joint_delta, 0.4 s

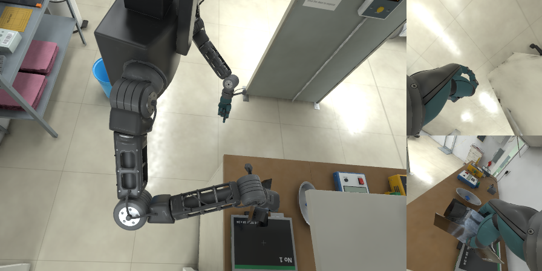R joints 14 51 -13 114 45 -73 19, 531 -331 1030, -1 1 -100, 99 15 -1, 36, tips 15 21 125, 21 72 126, 4 71 125, -12 70 122. L joints -7 33 -32 92 54 -54 114, 349 136 721, 13 -90 -41, 7 -40 91, 0, tips 33 -78 94, 29 -110 121, 6 -40 64, -10 -37 59. Torso joints 617. Base. Camera 237 -571 1910, 2 44 -90, 95 26 15

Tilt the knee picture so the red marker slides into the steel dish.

R500501501500501500500485t500509498i500495499m500497499r500500500 L500499500500500500500500t499500500i500500500m500500500r500500500 B502495525
